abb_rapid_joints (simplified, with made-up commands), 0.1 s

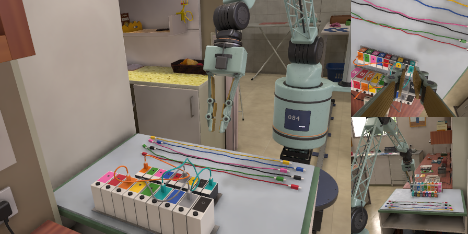R joints 11 32 103 10 24 -27, 888 -150 213, 38 -1 -93, -12 99 -5, 20. Torso joints 49. Base. Camera 1692 170 597, -80 -47 -38, -48 87 -7
MoveAbsJ [11.5,31.7,103.1,10.0,23.6,-27.1], v10, fine, tool0;
g_MoveTo 20.4;
Set_torso [48.9];
Set_base [0.0,0.0,0.0];

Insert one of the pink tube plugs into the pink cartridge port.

MoveAbsJ [11.2,31.7,99.0,-2.4,33.8,-22.0], v500, fine, tool0;
